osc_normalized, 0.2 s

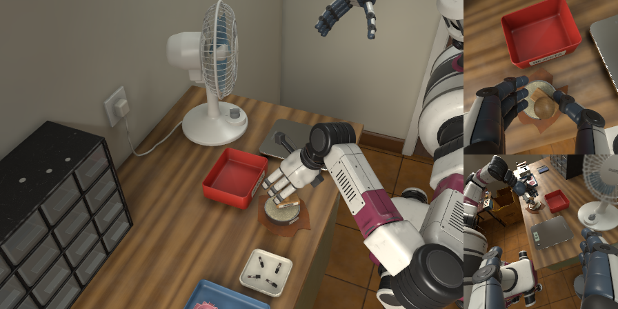R 483 -65 294, 8 78 -62, 96 -23 -16, 126, tips 0 -75 145, 23 74 147, 0 74 147, -23 74 147. L 507 366 83, 48 -6 -88, -36 -92 -13, 40, tips 0 30 145, 23 -28 146, 0 -28 146, -23 -28 146. Camera 264 1080 904, 34 -65 -68, -91 -42 -5

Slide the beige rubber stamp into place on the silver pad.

[0.000, 0.000, 0.000, 0.000, 0.000, 0.000, -1.00, 0.000, 0.000, 0.000, 0.000, 0.000, 0.000, 0.000, 0.000, 0.000, 0.000, 0.000, 0.000, 0.000, 0.000, 0.000, 0.000, 0.000, 0.000, 0.31, 0.000, 0.000, 0.000, 0.000, 0.000, 0.000, 0.000, 0.000, 0.000, 0.000, 0.000, 0.000]
